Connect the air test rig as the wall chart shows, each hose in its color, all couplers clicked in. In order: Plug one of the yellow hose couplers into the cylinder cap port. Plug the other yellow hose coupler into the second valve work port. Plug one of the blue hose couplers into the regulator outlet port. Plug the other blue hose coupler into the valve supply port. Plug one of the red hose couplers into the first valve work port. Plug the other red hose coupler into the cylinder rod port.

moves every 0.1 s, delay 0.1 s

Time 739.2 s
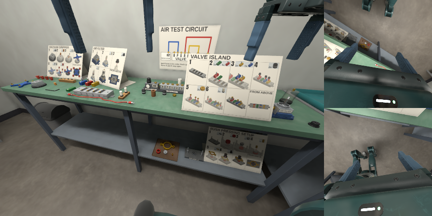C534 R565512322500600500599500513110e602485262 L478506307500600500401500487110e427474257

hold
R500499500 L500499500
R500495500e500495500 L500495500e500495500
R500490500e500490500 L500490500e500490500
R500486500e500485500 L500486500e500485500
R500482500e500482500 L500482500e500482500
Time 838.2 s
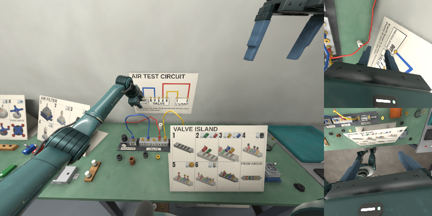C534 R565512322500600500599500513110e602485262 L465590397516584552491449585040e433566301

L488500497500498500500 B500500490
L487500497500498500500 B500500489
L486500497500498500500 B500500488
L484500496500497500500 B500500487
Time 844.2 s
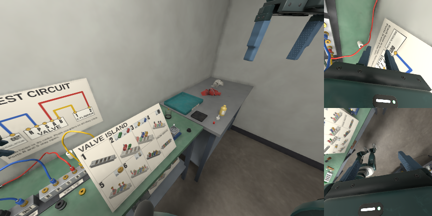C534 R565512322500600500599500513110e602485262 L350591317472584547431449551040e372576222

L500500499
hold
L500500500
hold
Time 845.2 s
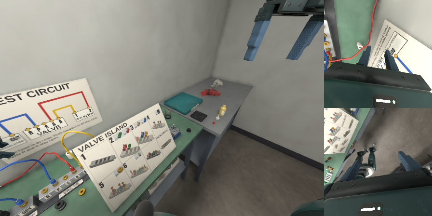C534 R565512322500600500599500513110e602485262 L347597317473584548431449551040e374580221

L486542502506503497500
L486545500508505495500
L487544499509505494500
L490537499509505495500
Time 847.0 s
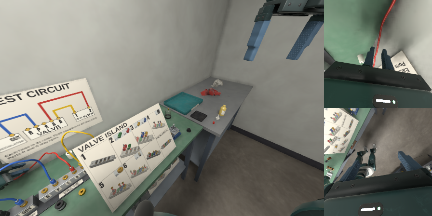C534 R565512322500600500599500513110e602485262 L338631320494572569430447549022e385595221

L499512511502502499500
L500509509
L500506506
L499503503
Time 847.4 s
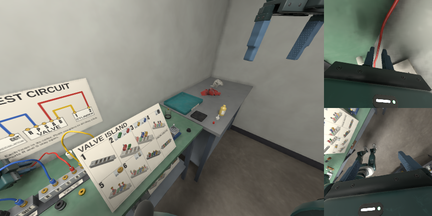C534 R565512322500600500599500513110e602485262 L338635325497570571431447549022e385596225

L500502501
L500501500
hold
L500500500500500500478
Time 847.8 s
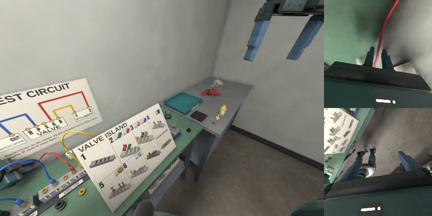C534 R565512322500600500599500513110e602485262 L338636325497570571431447549022e385596227

hold
hold
hold
hold
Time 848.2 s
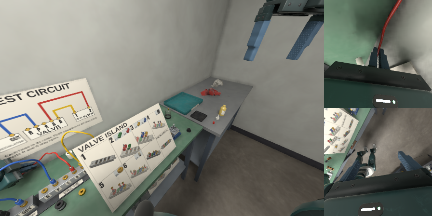C534 R565512322500600500599500513110e602485262 L338636325497570571431447549006e385596227

hold
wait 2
L501498498
L501496496499501499500
L502493492497502498500
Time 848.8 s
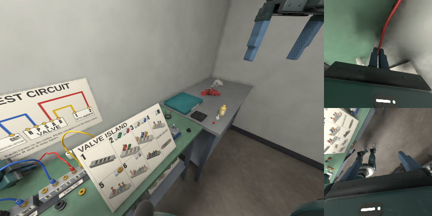C534 R565512322500600500599500513110e602485262 L338636325497570571431447549005e385596226

L503491489496502497500
L505490485494503495500
L507491482492504494500
L507493480491505493500
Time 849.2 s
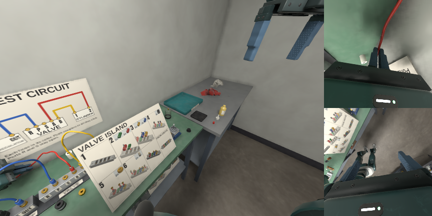C534 R565512322500600500599500513110e602485262 L339632320503575567430454555005e383593223

L507497479490506493500
L506500480490506492500
L506503481490505492500
L505506483491505493500
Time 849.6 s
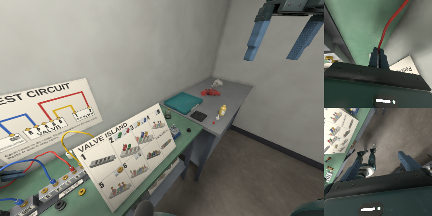C534 R565512322500600500599500513110e602485262 L343631310518583553431473567005e378587221

L505508486492505495500
L504508490494503496500
L503509493496502497500
L501507496498502498500
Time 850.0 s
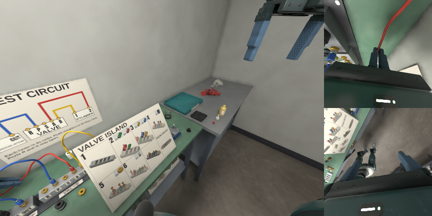C534 R565512322500600500599500513110e602485262 L344634305527586543433485573005e377585223

L501505498498501499525
hold
L500501500
hold
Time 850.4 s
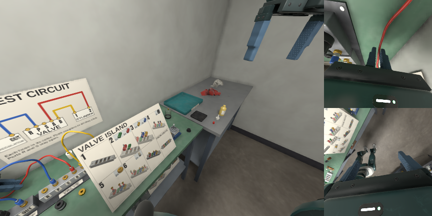C534 R565512322500600500599500513110e602485262 L345636304529587540434488574022e377585224

hold
hold
L500499500
L499497499
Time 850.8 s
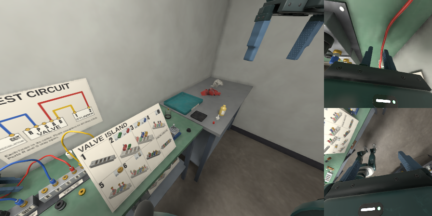C534 R565512322500600500599500513110e602485262 L345636304529587540434488574030e377585224

L498494497
L495489495499500501500
L492486492497500503500
L489486489494499506500
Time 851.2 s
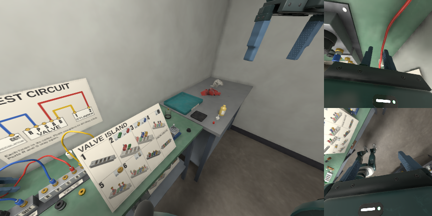C534 R565512322500600500599500513110e602485262 L343632302528588539434488574030e375583222

L486488487490499509530
L483492487486499512500e492485501
L481497486484498514500
L480500486482498516500
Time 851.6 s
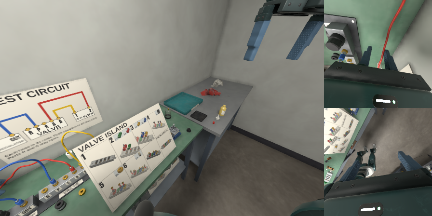C534 R565512322500600500599500513110e602485262 L338628297516595526434490575040e373578221

L479500486481498517500
L479500486481498517500
L479499485481498517500
L480499486481498517500
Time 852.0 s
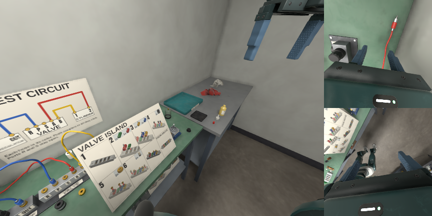C534 R565512322500600500599500513110e602485262 L328628291490599498434495575060e370571225

L480499486482498517500
L483502488484499515500
L486506491487499512500
L490509494491499509500
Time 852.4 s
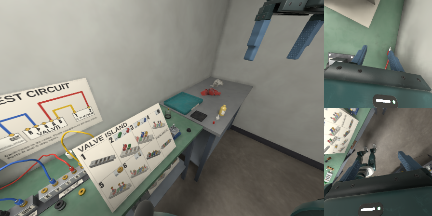C534 R565512322500600500599500513110e602485262 L320628284467590471433498574060e370571232

L494510496494499506500
L497508497497500503500
L499506499
L500504500
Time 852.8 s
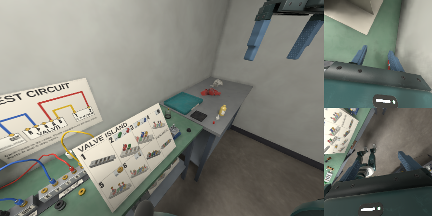C534 R565512322500600500599500513110e602485262 L317632282459583462432499573060e372574236

hold
hold
hold
hold
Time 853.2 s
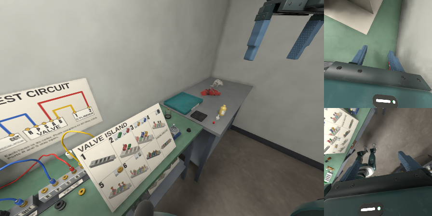C534 R565512322500600500599500513110e602485262 L316633282459583462432499573060e372575236

hold
hold
L500500500499500500500
hold
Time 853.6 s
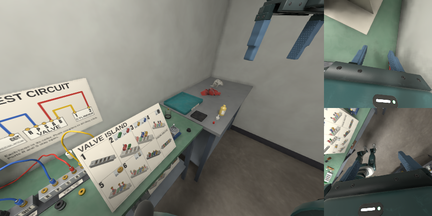C534 R565512322500600500599500513110e602485262 L316632282459583462432499573060e372575237

L500500500
hold
hold
hold
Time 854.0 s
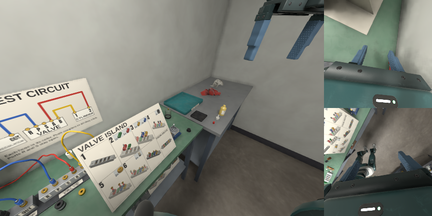C534 R565512322500600500599500513110e602485262 L316632282459582462432500573060e372575237

hold
hold
hold
hold
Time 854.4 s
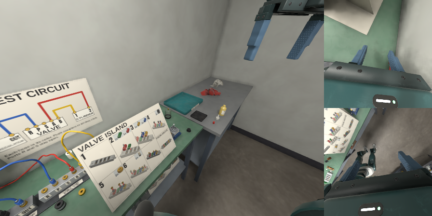C534 R565512322500600500599500513110e602485262 L316632282459582462432500573060e372575237

hold
hold
hold
hold
